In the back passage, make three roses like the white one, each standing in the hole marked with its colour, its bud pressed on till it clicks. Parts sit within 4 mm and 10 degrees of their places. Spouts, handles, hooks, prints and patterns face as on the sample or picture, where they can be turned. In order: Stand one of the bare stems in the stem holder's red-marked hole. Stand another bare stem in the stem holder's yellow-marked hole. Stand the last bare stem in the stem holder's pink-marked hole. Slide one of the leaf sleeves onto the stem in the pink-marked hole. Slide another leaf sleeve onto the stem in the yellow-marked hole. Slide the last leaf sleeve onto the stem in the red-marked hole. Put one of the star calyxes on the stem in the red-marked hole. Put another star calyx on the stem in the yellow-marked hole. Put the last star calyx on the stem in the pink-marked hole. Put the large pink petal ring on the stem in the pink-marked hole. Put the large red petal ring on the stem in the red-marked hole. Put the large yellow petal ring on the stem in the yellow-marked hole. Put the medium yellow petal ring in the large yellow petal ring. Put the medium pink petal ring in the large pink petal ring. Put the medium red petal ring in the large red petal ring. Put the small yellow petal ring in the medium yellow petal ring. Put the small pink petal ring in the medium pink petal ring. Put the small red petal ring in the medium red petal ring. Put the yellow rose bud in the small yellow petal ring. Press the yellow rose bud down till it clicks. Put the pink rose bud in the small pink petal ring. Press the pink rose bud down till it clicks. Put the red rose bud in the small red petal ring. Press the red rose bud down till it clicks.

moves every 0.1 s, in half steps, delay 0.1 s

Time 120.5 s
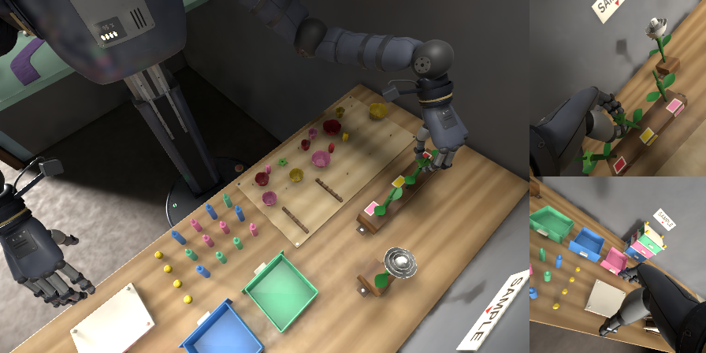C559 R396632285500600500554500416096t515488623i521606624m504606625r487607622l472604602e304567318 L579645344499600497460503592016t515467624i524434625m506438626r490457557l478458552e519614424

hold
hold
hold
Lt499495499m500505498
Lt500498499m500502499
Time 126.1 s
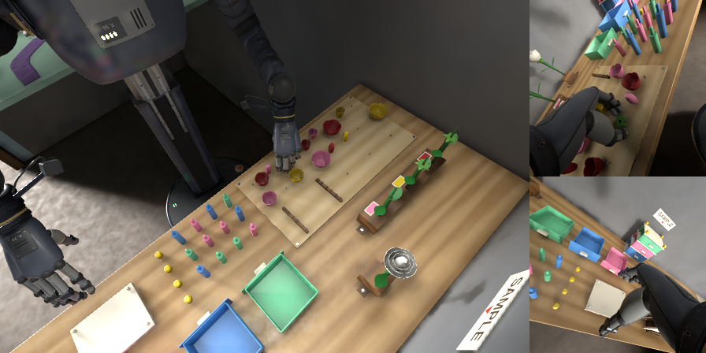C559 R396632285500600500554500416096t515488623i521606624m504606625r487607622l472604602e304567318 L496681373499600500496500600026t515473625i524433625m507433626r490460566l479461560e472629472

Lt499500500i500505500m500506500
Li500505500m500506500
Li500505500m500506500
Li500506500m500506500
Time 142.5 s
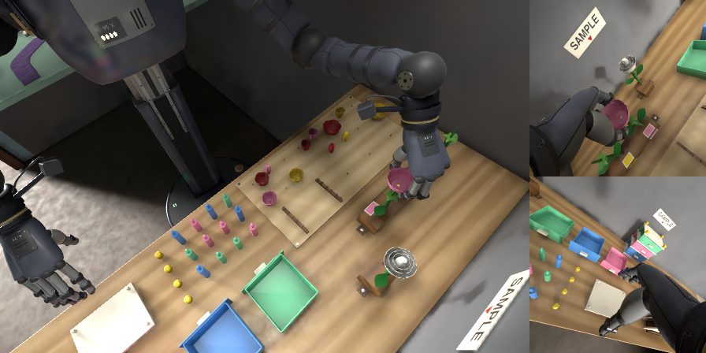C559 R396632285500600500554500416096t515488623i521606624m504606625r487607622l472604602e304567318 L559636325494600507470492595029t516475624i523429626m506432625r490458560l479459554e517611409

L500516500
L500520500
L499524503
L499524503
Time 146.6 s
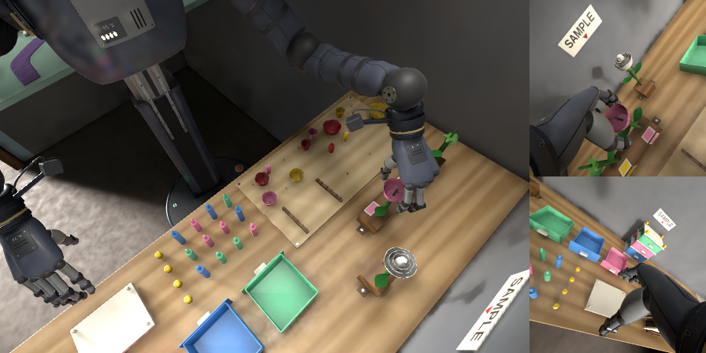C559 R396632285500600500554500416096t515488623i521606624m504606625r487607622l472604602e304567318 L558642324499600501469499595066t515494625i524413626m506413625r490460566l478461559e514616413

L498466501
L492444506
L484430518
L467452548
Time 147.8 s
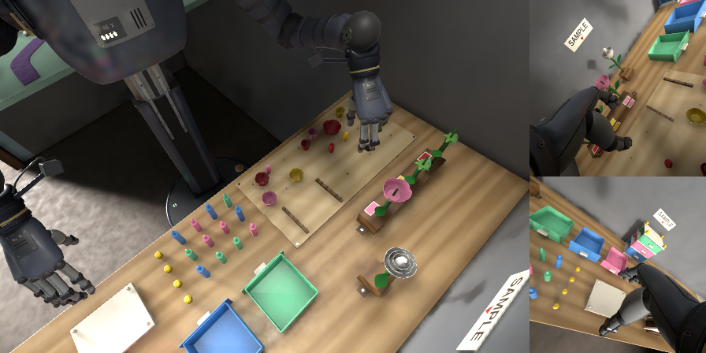C559 R396632285500600500554500416096t515488623i521606624m504606625r487607622l472604602e304567318 L543638363500600500477500597066t515494625i524413626m506413625r490460566l478461559e507623448

L488564589500508500500e443504583
L491566587500508500500e443498577
L491566587500508500500e444494569
L491566586500508500500
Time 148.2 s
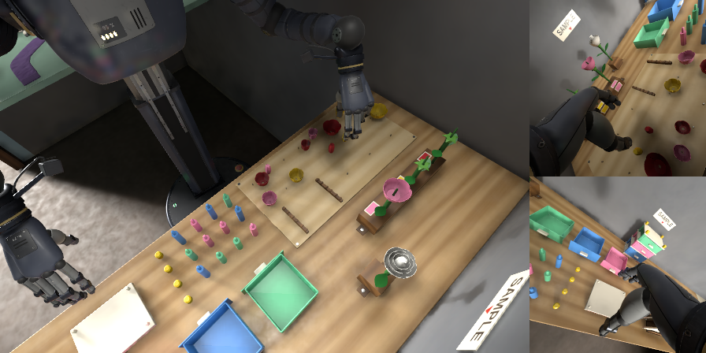C559 R396632285500600500554500416096t515488623i521606624m504606625r487607622l472604602e304567318 L539654385500600499484501599066t515494625i524413626m506413625r490460566l478461559e492624471

L491566581502508499500
L492558570
L493546556
L494532536
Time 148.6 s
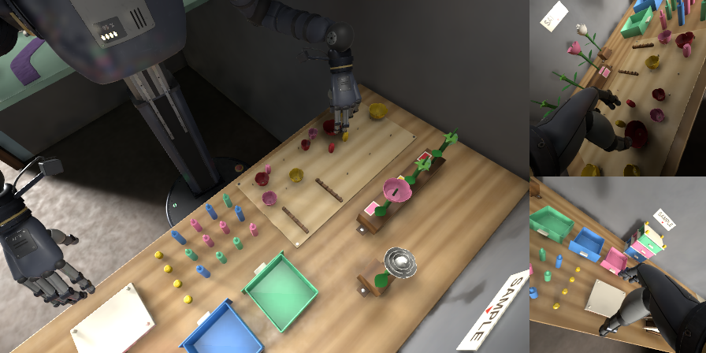C559 R396631285500600500554500416096t515488623i521606624m504606625r487607622l472604602e304567318 L537666400500600499488501599066t515494625i524413626m506413625r490460566l478461559e482621480

L496518520
L499508507
hold
L500500500
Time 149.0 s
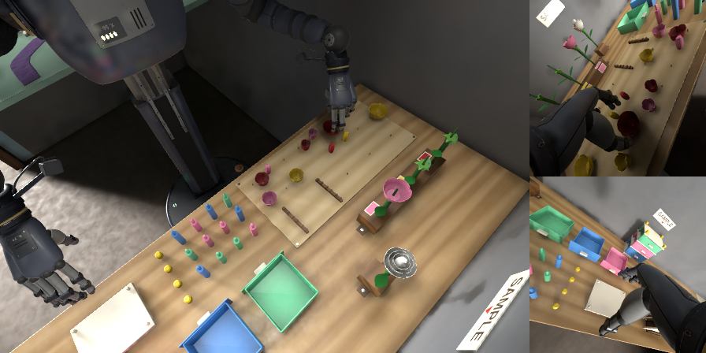C559 R396632285500600500554500416096t515488623i521606624m504606625r487607622l472604602e304567318 L537669403500600499487501599066t515494625i524413626m506413625r490460566l478461559e480621482

hold
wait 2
L500512500501502502500
L500524500
L500534500
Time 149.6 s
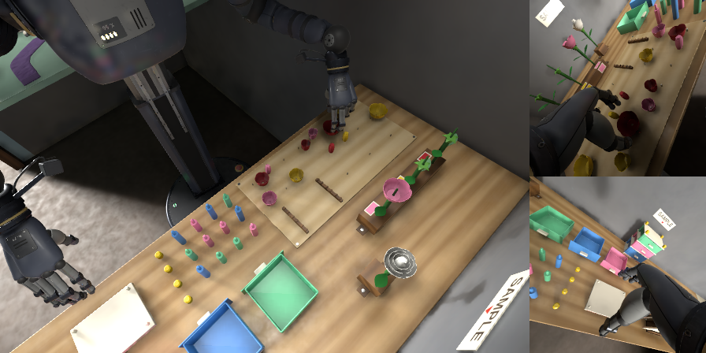C559 R396632285500600500554500416096t515488623i521606624m504606625r487607622l472604602e304567318 L537670403500600500488500599066t515494625i524413626m506413625r490460566l478461559e480621481

L500538500
L500534500
L500524500
L500512500
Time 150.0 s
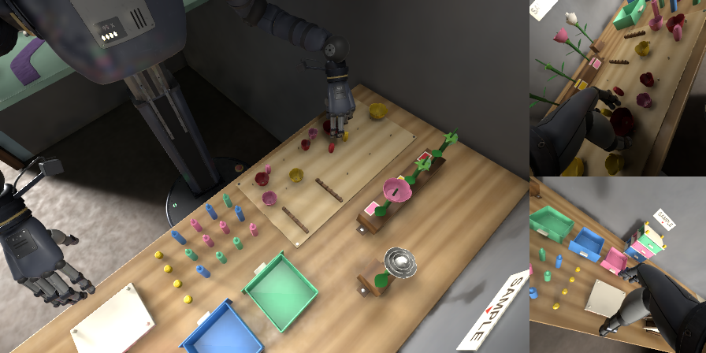C559 R396632285500600500554500416096t515488623i521606624m504606625r487607622l472604602e304567318 L537678403499600500488500599066t515494625i524413626m506413625r490460566l478461559e479623480

hold
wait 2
Lt500496500i500503500m500505501
hold
Li500503500m500505500
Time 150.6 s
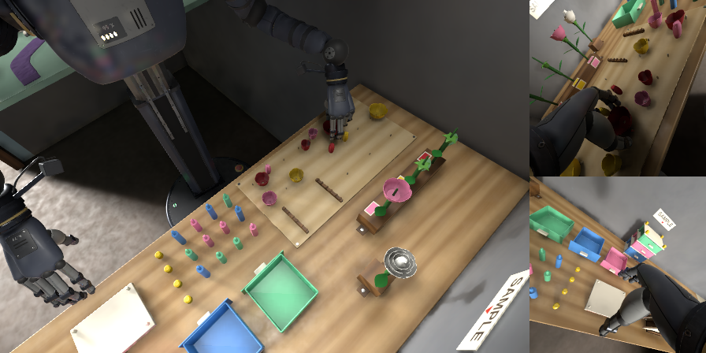C559 R396632285500600500554500416096t515488623i521606624m504606625r487607622l472604602e304567318 L537678403500600500488500599065t515493625i524413626m506414625r490460566l478461559e479623479

Lt500497500i500504500m500505500
Lt500496500i500504500m500506500
Li500504500m500505500
Lt500496500i500504500m500506500
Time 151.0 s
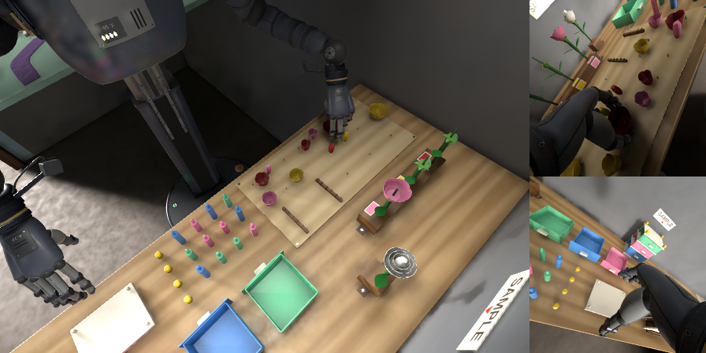C559 R396632285500600500554500416096t515488623i521606624m504606625r487607622l472604602e304567318 L537678403500600500488500599053t515488625i524418626m506422626r490460566l478461559e479623479

Lt500501500i500505500m500503500
Li500505500m500500499
Li500506500
Li500506500
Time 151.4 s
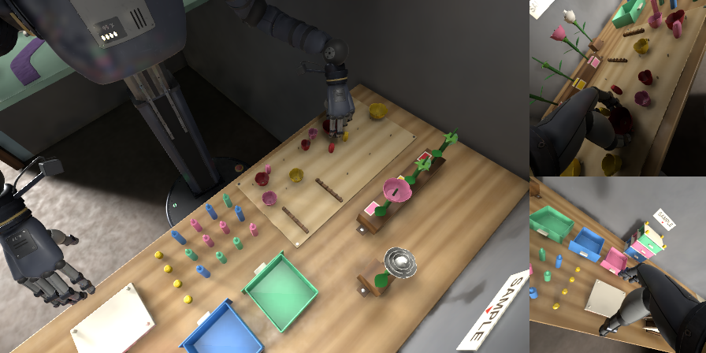C559 R396632285500600500554500416096t515488623i521606624m504606625r487607622l472604602e304567318 L537678403500600500488500599050t515489625i524424626m506424625r490460566l478461559e479623479

Li500503500
Lt500494499i500502499m500502500
Lt501489499i500503499m500504500r500500497l501500498
Lt501486499i499505499m500505499
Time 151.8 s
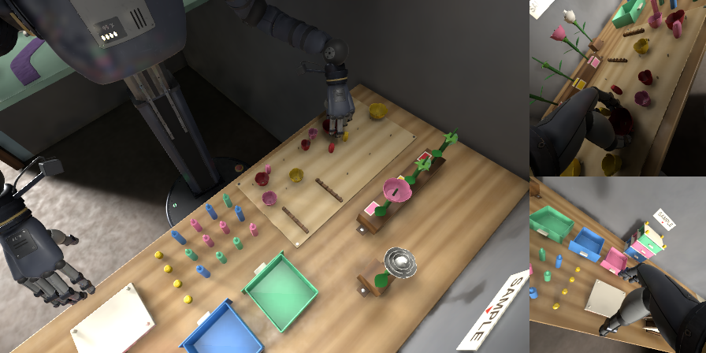C559 R396632285500600500554500416096t515488623i521606624m504606625r487607622l472604602e304567318 L537678403500600500488500599049t515489625i524426626m506423625r490460566l478461559e479623479

Lt501489499i499507499r500500497l501499497
L500492500t501488499i499509499m500506499r500500497
L500476500r500500497l501500498
L504454498m500506499r500500497l500500498e506494504
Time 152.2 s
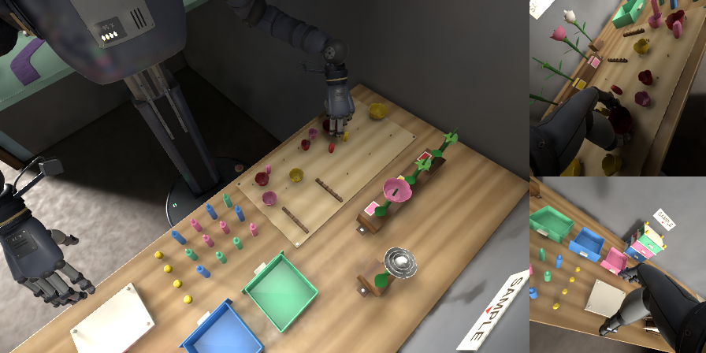C559 R396632285500600500554500416096t515488623i521606624m504606625r487607622l472604602e304567318 L537677403500600500488500599046t515486624i524426626m506425625r490460562l479460556e479622480

L511430495500496500500r500500497l500500498
L526418486500488500500
L550420475500480500500r500499497l500499498
L568428465501472502500
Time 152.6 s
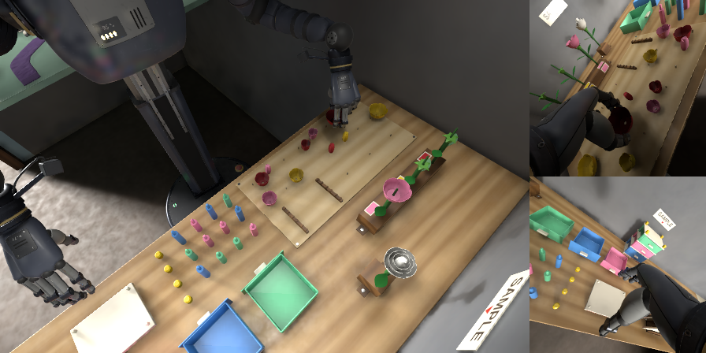C559 R396631285500600500554500416096t515488623i521606624m504606625r487607622l472604602e304567318 L541662401500600500482500598046t515487624i524426626m506425625r490460559l479460554e485621479

L578438460501468502500
L582442458500466500500r500499499l500499498
L582444458500466500500
L582444458500466500500e562494439
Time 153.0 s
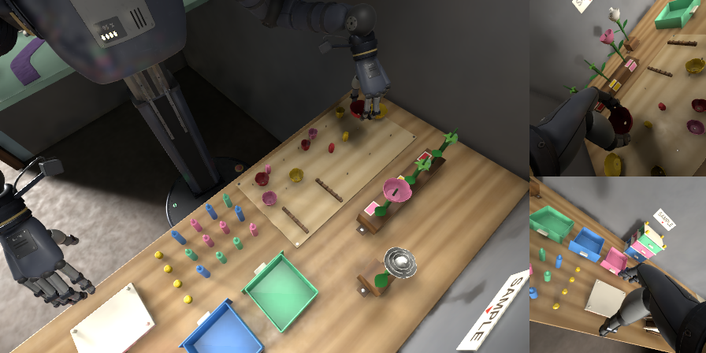C559 R396632285500600500554500416096t515488623i521606624m504606625r487607622l472604602e304567318 L558649392499600500460500591046t515487624i524426626m506425625r490459557l478458552e500620469

L582444458499464498500r499499499
L581442456499464498500
L582444458500466500500
L578448460500470500500
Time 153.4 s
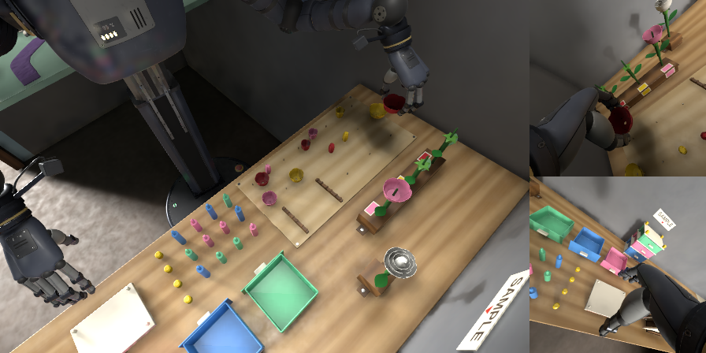C559 R396632285500600500554500416096t515488623i521606624m504606625r487607622l472604602e304567318 L576636383499600500437500578046t515487624i524426626m506425625r490458556l478458551e513616455

L573456462500474500500
L564468467501482497500
L552482474
L539492480
